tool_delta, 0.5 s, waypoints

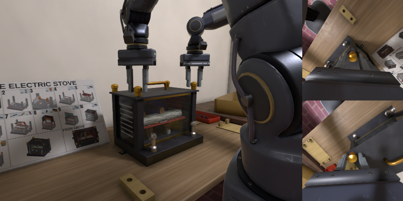R 178 64 737, 0 100 0, -99 0 -17, 36. L -43 64 562, 0 100 0, -97 0 25, 36. Base. Camera 311, 0 18 98, 100 1 0

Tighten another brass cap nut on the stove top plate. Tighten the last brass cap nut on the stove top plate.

R500500500499499462464 L500500501500500462464 B500500500
